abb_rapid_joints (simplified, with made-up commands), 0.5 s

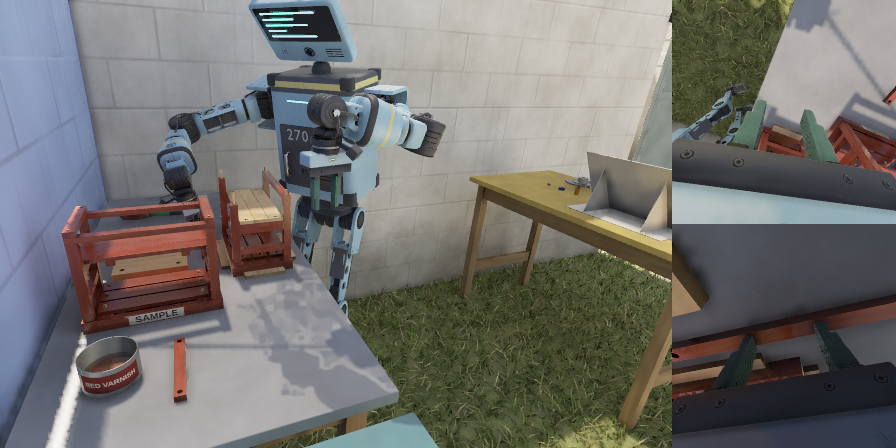R joints 78 44 -95 90 90 -72 -98, 418 -229 848, -20 16 -97, -62 -79 0, 69. L joints 93 46 -71 79 83 -104 95, 529 340 1105, 0 1 -100, 90 -45 -1, 42. Torso joints 514. Base. Camera 1276 792 1402, -81 -45 -37, -50 86 4
T_ROB_R: MoveAbsJ [77.5,43.8,-95.4,89.6,90.0,-71.5,-97.8], v10, fine, tool0;
T_ROB_R: g_MoveTo 69.3;
T_ROB_L: MoveAbsJ [93.3,45.8,-71.5,79.0,83.3,-104.3,95.3], v10, fine, tool0;
T_ROB_L: g_MoveTo 41.9;
Set_torso [513.7];
Set_base [0.0,0.0,0.0];

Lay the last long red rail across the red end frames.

T_ROB_R: MoveAbsJ [76.3,50.4,-95.6,95.1,88.9,-70.5,-98.8], v100, fine, tool0;
T_ROB_R: g_MoveTo 69.5;
T_ROB_L: MoveAbsJ [93.4,45.7,-71.5,78.9,83.3,-104.3,95.3], v10, fine, tool0;
Set_base [0.0,-0.1,0.0];
